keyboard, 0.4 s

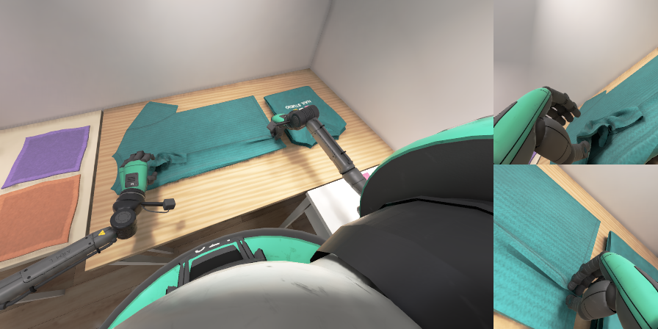R 133 544 480, 0 100 0, -35 0 94, 6, tips 15 37 124, 21 58 125, 4 57 125, -13 58 122, -27 60 109. L -319 495 292, -15 74 66, 15 67 -72, 40, tips 15 -20 124, 21 -75 125, 4 -75 125, -13 -75 122, -28 -77 109. Base. Head -20 56. Camera 573, 1 85 52, 100 -2 0

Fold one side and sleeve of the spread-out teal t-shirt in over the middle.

R> a1 f6 w6 L> d4 f7 w4 k1 l1
